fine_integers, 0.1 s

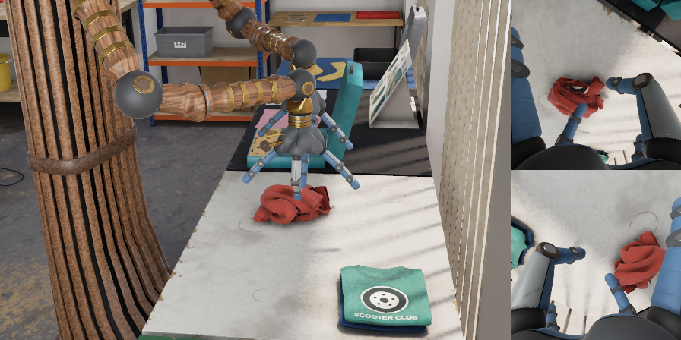R 618 -68 160, 0 -1 -100, -18 98 -1, 60, tips 0 -40 178, 145 0 157, 0 40 178, -145 0 157. L 530 221 169, 0 0 -100, 9 100 0, 59, tips 0 40 179, 146 0 158, 0 -39 179, -146 0 157. Base. Camera 1160 -1630 911, -36 85 -39, 92 38 -3
61792,-6766,16010,2859,-31257,112,6019,0,-3981,17827,14545,2,15750,0,3998,17783,-14545,2,15750,52994,22146,16874,-1454,-31367,27,5919,0,3951,17913,14576,2,15771,0,-3928,17884,-14626,-11,15712,0,0,0

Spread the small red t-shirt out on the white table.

61820,-6799,16038,2849,-31257,85,5455,0,-3598,17741,14497,2,15842,0,3524,17687,-14497,2,15842,52988,22128,16880,-1453,-31367,19,5950,0,3959,17912,14636,2,15779,0,-3940,17863,-14620,-6,15719,0,0,1
